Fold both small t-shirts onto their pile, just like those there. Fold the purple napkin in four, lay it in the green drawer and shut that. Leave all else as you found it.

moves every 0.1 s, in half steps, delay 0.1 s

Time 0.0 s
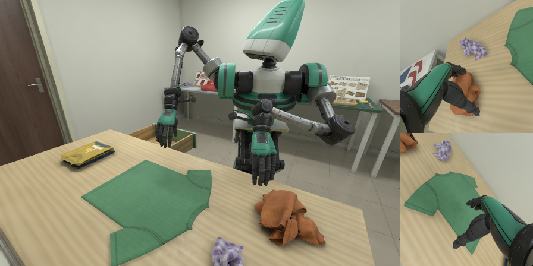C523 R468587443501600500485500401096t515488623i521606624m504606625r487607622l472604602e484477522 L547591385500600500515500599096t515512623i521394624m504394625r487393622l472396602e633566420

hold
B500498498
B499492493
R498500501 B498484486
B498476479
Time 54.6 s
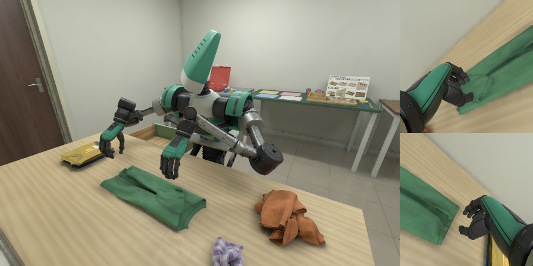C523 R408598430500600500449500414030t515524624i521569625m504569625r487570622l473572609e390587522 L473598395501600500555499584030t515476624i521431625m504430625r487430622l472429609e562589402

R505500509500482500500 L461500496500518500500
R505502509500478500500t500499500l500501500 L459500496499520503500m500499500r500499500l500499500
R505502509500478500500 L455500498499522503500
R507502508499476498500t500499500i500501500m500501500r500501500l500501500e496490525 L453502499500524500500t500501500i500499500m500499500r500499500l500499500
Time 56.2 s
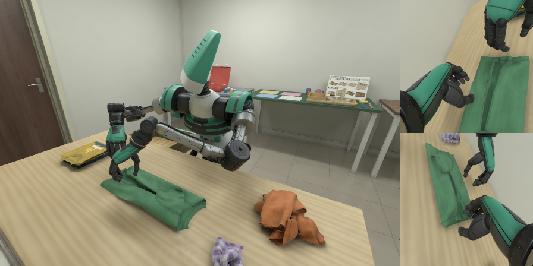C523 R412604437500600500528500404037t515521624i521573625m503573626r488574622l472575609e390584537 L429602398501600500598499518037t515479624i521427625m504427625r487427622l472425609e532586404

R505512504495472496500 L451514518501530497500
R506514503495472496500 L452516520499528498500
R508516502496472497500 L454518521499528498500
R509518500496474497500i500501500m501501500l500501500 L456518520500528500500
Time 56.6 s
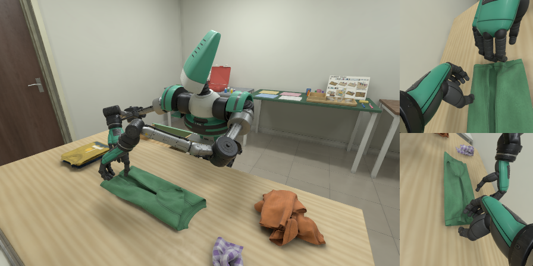C523 R413607437503600497548496413038t515520624i521573625m503573626r488574622l472576609e391585538 L419605402503600499600497496039t514480624i521426625m504426625r487426622l472424609e521584407

R509518500495476496500 L458518519500526500500
R511516499495476496500 L460520518499524498500
R508516498496478497500 L462520519499522498500e460480523
R508516498496478497500t500499500r500501500 L467518519500522500500e465474520
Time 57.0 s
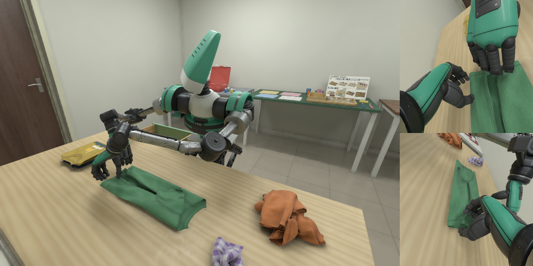C523 R415610437506600494564492423039t515520624i521574625m504574626r488574622l472576609e391588537 L410610406505600499597495477039t514480624i521426625m504426625r487426622l472424609e511581413

R508516498496480497500 L470516517500520500500e466472521
R508514498497482499500 L472514516499518498500e465472524
R508512498497484499500 L477516515499516498500e468474525
R503508498497490499500 L483510510500510500500e477482520
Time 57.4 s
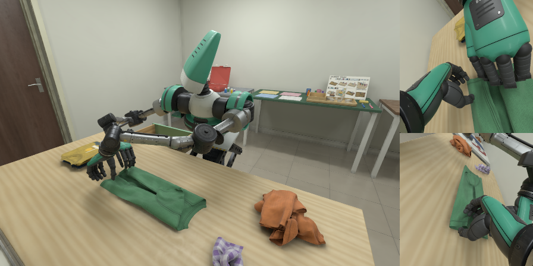C523 R417614436508599493574489434040t514520624i521574625m504574626r488575622l472576609e392591534 L403614410506600498592494462039t514480624i521426625m504426625r487426622l472424609e503575418

R502502499499496498500 Le491490508
hold
L500500500
L500500500
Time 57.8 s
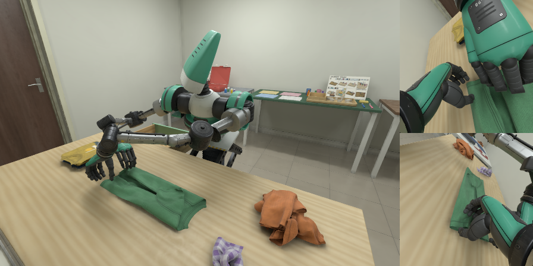C523 R418615436509599492576488436040t514520624i521574625m504574626r488575622l472576609e393592533 L402615410506600498591494460039t514480624i521426625m504426625r487426622l472424609e500573420

hold
R501500502
R501506502 L501504502
R498512501 L499512503
R498516501 L499516503e500500500
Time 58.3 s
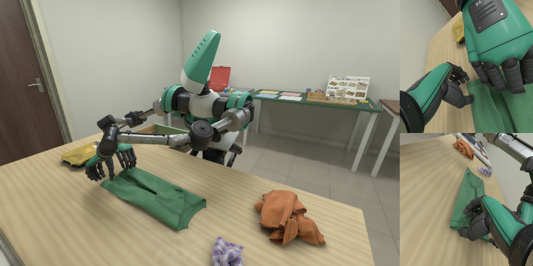C523 R418615436509599492576488436040t514520624i521574625m504574626r488575622l472576609e393592533 L402615411506600498591494460039t514480624i521426625m504426625r487426622l472424609e500573420

R501518502 L499518503e501498497
R501520502 L501520502e503502496
R499520503 L502520503e504504495
R498516501 L500516504e502502499
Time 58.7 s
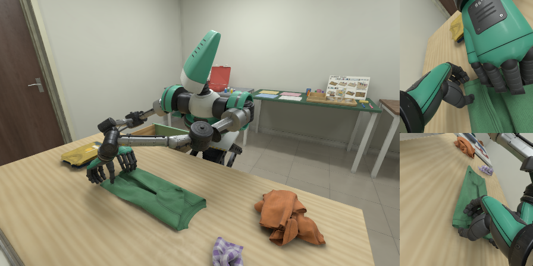C523 R417619436509599492576488436040t514520624i521574625m504574626r488575622l472576609e393593534 L401619411506600498591494460039t514480624i521426625m504426625r487426622l472424609e500573420

R500514500 L499512503e500502500
L499508503e500502500
Rt501500500
R500506500m499500499 Lt501500500
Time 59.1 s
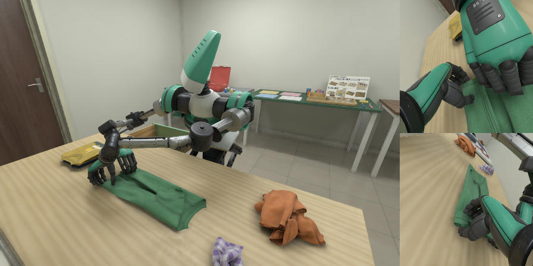C523 R417621437509599492576488436040t514520624i521574625m504574626r488575622l472576609e394594535 L401622412505600498591494460039t514480624i521427625m504426625r487426622l472424609e500573420

Lt501500501
Rt501502500i500498500m500497500r500497500l500498500 L502504499t501498500i500501500m500502500r500502500l500502500
R502506499t501503500i500499500m500499500r500494500l500495500 L503504498t501496500m500501500r500505500l500505500
R505506497t501508499i500497500m500498500l500495500 L505504497t502489498i500505499m500503499r500505500
R506506494t502515497i500494499m500497499 L505504497t502483497i500509499m500504499r500504500l501504500e507494492
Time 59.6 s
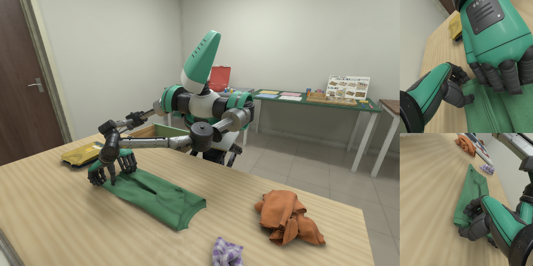C523 R417622437509599492576488436038t514520624i521573625m504573625r488572622l472574609e394594535 L401622412505600498591494460037t514479624i521427625m504428625r487428622l472426609e501574419

R506506494t502517496i500492498m500496499r500498500l500498500 L505504497t502484496e507490492
R504504495t501513497i500493498m500496499r500498500l500497500 L507504496t501488497i500506499m500504500r500503500l500503500e509494491
R505502497i500495499m500497500r500497500l500497500 L508502498t501492498i500505499m500504500r500504500l500504500e509496491
R505500497t500504500i500496500m500497501r500497500l500497500 L506502499t500495499m500504500e506496494
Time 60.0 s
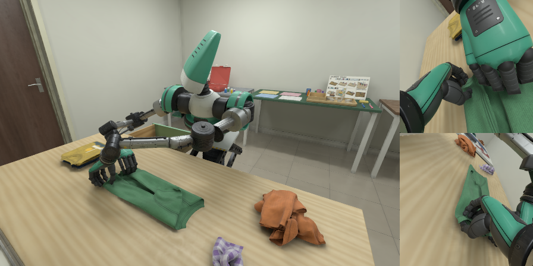C523 R418622436509599492576488436015t516537621i521565623m504568623r488568622l472570609e394595534 L403622411505600498591494460016t516464621i521435624m504432624r487432622l473431609e502572418

R504500495t500503500i500497500m500497501r500497500l500497500 L505502497t500495500i500504500m500504500r500503500l500503500e503496494
R504502495t500504500i500496500m500497501r500497500l500496500 L505502497t500495499i500504499r500503500l500503500e506496494
R505502497t500504499i500496500m500497500r500496500l501496500 L507502496t501495499i499505499m500503500r500503500l500503500e505502493
R505500497t500504499i500496500m500497500r500496500l501496500 L507502496t501495499i499506499m500504500r500503500l500503500e505498493
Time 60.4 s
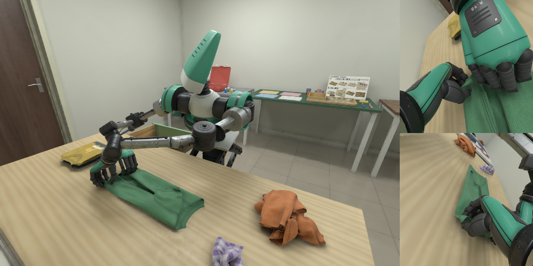C523 R419622435509599492576488436007t516541621i521561623m504563624r488564622l472566609e394595533 L404622411505600498591494460008t516460621i521438624m504436624r487437622l472435610e504571416

R504502495t500504499i499496499m500497500r500496500l500497500 L505504497e506496494
Rt500504499l500497500 Lt501495499i500506499m500503499r500503500l500502500
Rt501505498i500497499m500498500r500498500 L503504498t501494498i500507498m500504499l500503500
Rl500498500 Lr500502500
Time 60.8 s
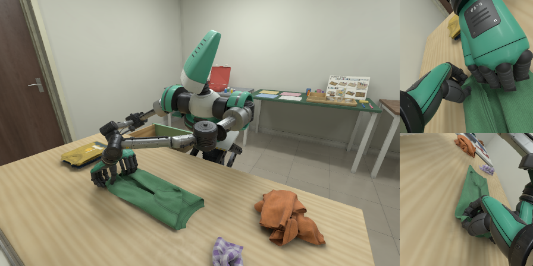C523 R420622434509599492576488436001t516543621i520558623m504560623r488559622l472561609e394595532 L405622410505600498591494460005t516459621i521439624m504438625r487440622l472438609e505570415

Ri500496499r500499500 Li500507498r500502500
Rt500505499r500499500 Lt501493498
Rm500498500
Ri500496499r500499500l500499500 Li500508498l500501500
Rt501506498i500495499r500498500 Lm501504499
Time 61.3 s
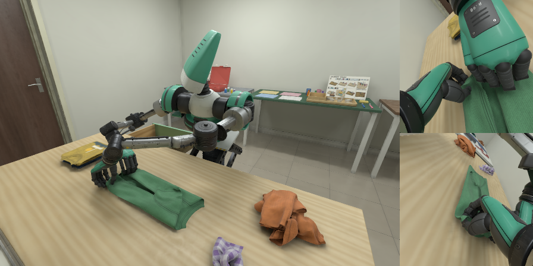C523 R420622434509599492576488436000t516543621i521557624m504559624r488557622l472559609e394595532 L405622410505600498591494460004t516458621i521439625m504439625r487443622l472441609e505570415

Rm500498500l500499500 Lr500501500
Rm500497500l500499500 Li499508498l500501500
Rt501507498 Lt501492498
Ri500495499r500499500l500499500 Lt501492497
Ri500494498l500499500 Lt501491497i500509498m500504499r500501500
R502498499t501508497m500497499r500498500l500498500 L501498497l500501500
R503486498 L503488496i499509497m500505498
R503476498i499494498 L506478494t501490497i499510497r500501500l501501500
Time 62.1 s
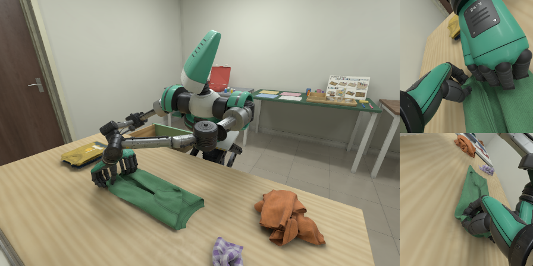C523 R420622434509599492576488436000t516543622i521557624m504558624r488555622l472557609e394595532 L405621410505600498591494460004t516459622i521440626m504440625r487445622l472442609e505570415

R505468497m501497500 L507470496t501490496m500505498
R509464495 L510466497l500501500
R510462494t501508497i499493498 L510464494t501489496r500501500
R512462493r500499500 L513462490
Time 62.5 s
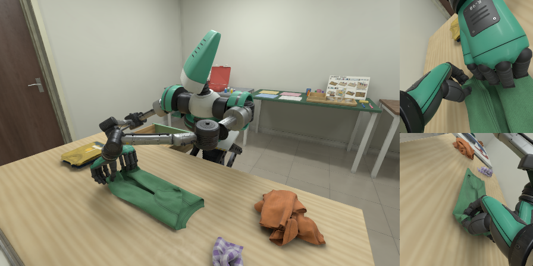C523 R421616433509599492576488436000t516544622i521557624m504556624r488554622l472556609e393594530 L406616409505600498591494460003t516459622i521440626m504441625r487446622l473444609e506568413

R516460491501500502500t501509497l500499500 L514458492
R518456487m500497499 L519456489501502502500l500501500
R523454485501500502500i500493498r500499500 L524454486e526478481
R530452483502500503500t501510496i500492497 L527452483504500503500
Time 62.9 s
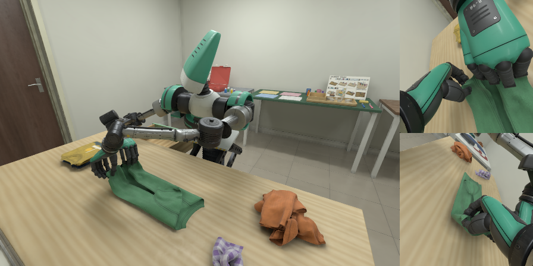C523 R424607431508599493576489436000t516544622i520556625m505556625r488553622l472555609e393593525 L409607407505600498591495459003t516459622i521440626m504441625r487446622l472444609e510565411

R533452481l500499500 L530452481
R536452478501500502500r500499500e500482452 L537454479502500503500
R537456477503500501500e502480451 L540456477502500503500
R541462475504500503500 L541460475m500505498
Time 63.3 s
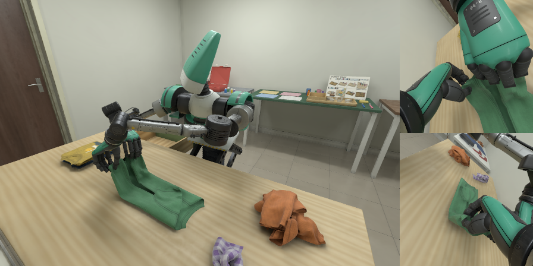C523 R431597427506600494576491436000t516544622i521556625m504556625r488552622l472554609e392590515 L416597403502600499591497459003t516459622i521440626m504441625r487446622l472445609e517561406

R544468473502500503500 L541466475504500503500
R546472472500500504500 L546474472504500503500
R550474470502500503500 L550476467502500503500
R555474467502500503500 L552476466503500505500e552496482
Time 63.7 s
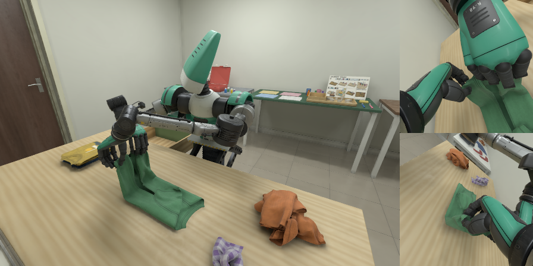C523 R440589421503600496576495436000t516544622i521556625m504556625r488552622l472554609e394587504 L425589397500600501591500459003t516459622i521440626m504442625r487446622l472445609e525559402

R558478465502500503500 L557478466505500504500
R558484465502500503500 L558482465504500503500
R557488466502500503500 L558490465504500503500
R556494464503500505500 L557496466503500505500
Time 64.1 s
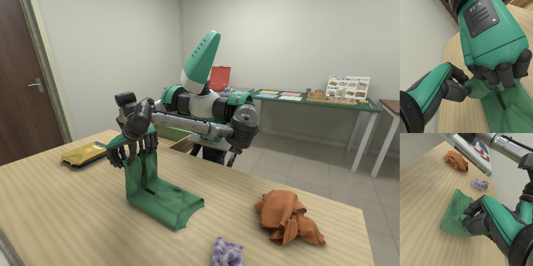C523 R452585414501600498577498436000t516544622i521556625m504556625r488552622l472554609e399583491 L437585390497600503591504460003t516459622i521440626m504442625r487446622l472445609e537559398

R556502464503500505500 L557502466503500505500
R557508466501500506500 L556508464505500504500
R555514467501500506500 L554514465505500504500e546512497
R555518467503500505500 L553518468503500505500e547512499
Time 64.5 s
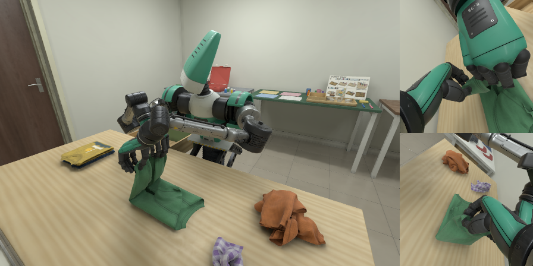C523 R464585406496600501577503436000t516544622i521556625m504556625r488552622l472554609e407580480 L449585382493600505591509460003t516459622i521440626m504442625r487446622l472445609e547563396

R553520468503500505500 L553520468504500507500e546516500
R550522470503500505500 L550522470506500506500
R544524473503500505500 L546524472505502504500
R541524475500500504500 L541524475502502503500
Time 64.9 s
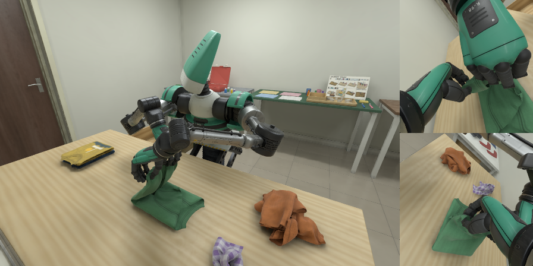C523 R476590399492600504576509436000t516544622i521556625m504556625r488552622l472554609e415578471 L460590375488599509591514460003t516459622i521440626m504441625r487446622l472445609e558566396

R537526477500500504500 L537526477503500505500
R535530480502500503500m500497499 L534530479
R533532481502500503500 L532532480502500503500
R531532482502500503500 L530532483502500503500
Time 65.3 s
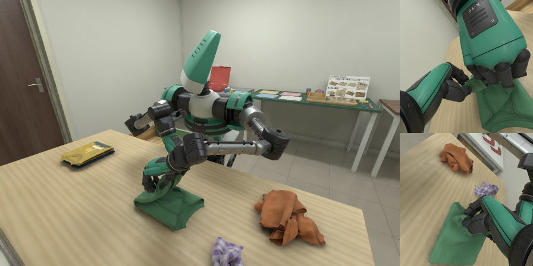C523 R484596394489599505576512436000t516544622i521556625m504556625r488552622l472554609e422578466 L469596370485598510590518460003t516459622i521440626m504441625r487446622l472445609e564570397

R527532483502500503500 L528534484502500503500
R524534486500500504500 L525532484502500503500
R523532487e516496491 L522532486504500503500e514508504
R521530488501500502500e509484492 L519530489504500503500
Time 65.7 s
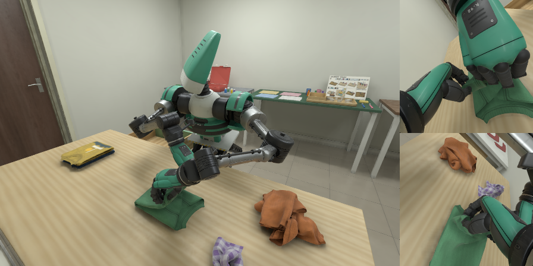C523 R489602391486599507576515437000t516544622i521556625m504556625r488552622l472554609e428579463 L474602367483598512589521460003t516459622i521440626m504441625r487446622l472445609e568574398

R517526490501502502500e508480493 L517528490
R512520493e504484495 L512520493501500502500
R505510497500500500500 L506510499
hold
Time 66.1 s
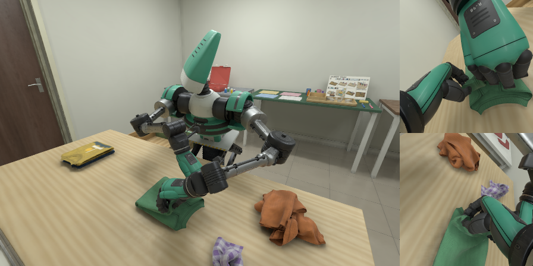C523 R493609388484598508575517436000t516544622i521556625m504556625r488552622l472554609e430575462 L478609364481597514589523461003t516459622i521440626m504441625r487446622l472445609e570575399

L500498500
hold
hold
R502504499 L502504499
R503510498e499494498 L503510498
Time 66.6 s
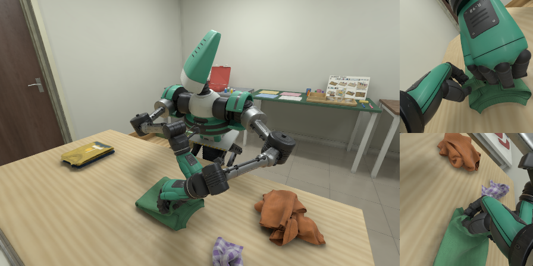C523 R494609388484598508575517437000t516544622i521556625m504556625r488552622l472554609e430575462 L478609364481597514589523461003t516459622i521440626m504441625r487446622l472445609e570575399

R505516497e499490498 L503516498
R505518497e499492498 L505518497
R506518499e501494497 L506520499
R505518497e502496499 L508520498
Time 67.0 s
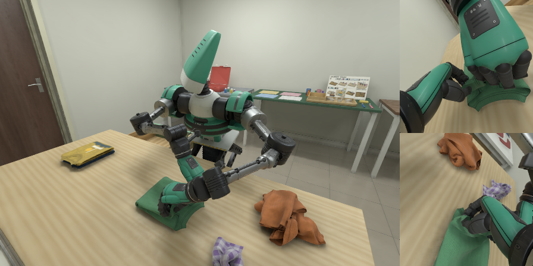C523 R494612388484598508575518437000t516544622i521556625m504556625r488552622l472554609e430574462 L479612364481597514589523461003t516459622i521440626m504441625r487446622l472445609e570576400

R505514497e502494499 L505514497
R503512498e501494497 L503512498
R502508499 L502508499
L502502499
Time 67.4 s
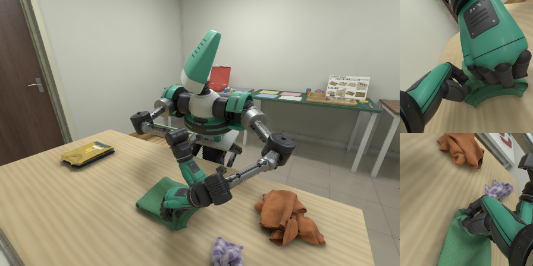C523 R495616387484598508575518437000t516544622i521556625m504556625r488552622l472554609e430573461 L480616363481597514589523461003t516459622i521440626m504441625r487446622l472445609e570578400

hold
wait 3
Rt501508497i500493498r500501500 Lt501490497l500499500
Rt500502500i500497499m500500499r500503500l500503500 Lt500497499i500506498m500503499r500498500l500497500
Rt499491502i500504500m500506501r500508499l500509500 Lt499508501i500499499m500497500r500492500l500492500
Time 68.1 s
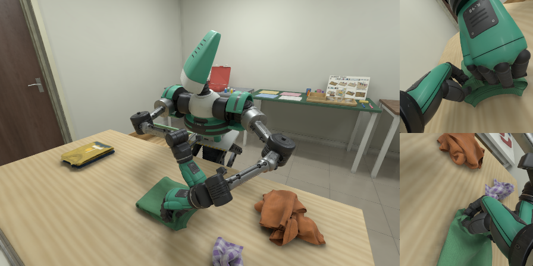C523 R496616387484598508575517437000t516544622i521556625m504555625r488552622l472554609e430573461 L481616363481597514589523461003t516459623i521440626m504441625r487446622l472444609e570578400

Rt499487502i500507500m500508501 Lt499510502i500497500m500495500r501492499
Rt499486502i500507501m500507501r500509500l500507500 Lt499510501i500495500r500493500l500493500
Rt500493501m500503500l501505500 Lt500505501i500497500r500496500
Rt500498500i500501500
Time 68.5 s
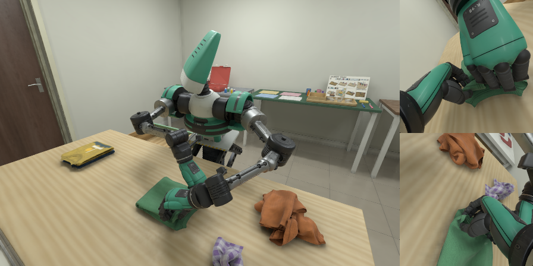C523 R496616387484598508575517437018t515530625i521563626m504564625r488562621l472564609e430573461 L481616363481597514589523461018t515470624i521437625m504437625r487437622l472436609e570578400

hold
Rt500496500i500504500m500504500r500504500l500505500 Lt500504500i500496500m500496500r500495500l501495500
Rr500504500
hold
Lr500499500
